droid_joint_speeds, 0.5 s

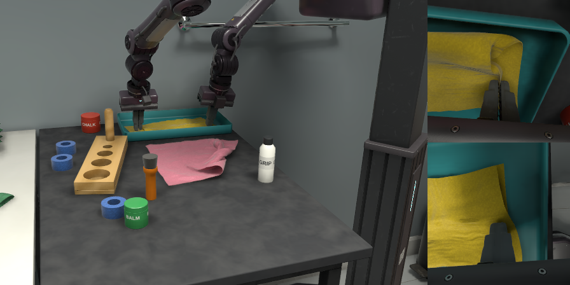R joints 74 11 -125 76 -45 -24 11, 497 -67 20, 29 -4 -95, -56 -82 -14, 0. L joints 65 7 -105 29 -44 5 81, 641 119 22, 22 -16 -96, 59 81 0, 2. Torso joints 875. Base. Camera -348 1125 487, 53 -77 -35, -82 -58 2

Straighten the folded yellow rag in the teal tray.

[0.00, 0.00, 0.00, 0.00, 0.00, 0.00, 0.00, 1.00, 0.05, 0.13, 0.06, 0.26, 0.00, -0.11, 0.04, 1.00, 0.000, 0.000, 0.000, 0.000]
